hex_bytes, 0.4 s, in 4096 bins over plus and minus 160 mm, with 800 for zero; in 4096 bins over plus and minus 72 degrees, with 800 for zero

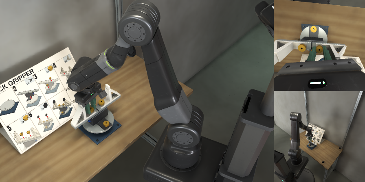R -193 984 871, 0 100 1, -57 0 -82, 23. Base. Camera 1131, 0 71 70, 100 0 0

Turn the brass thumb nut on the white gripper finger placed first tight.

7FF800800809807D62FF0800800800
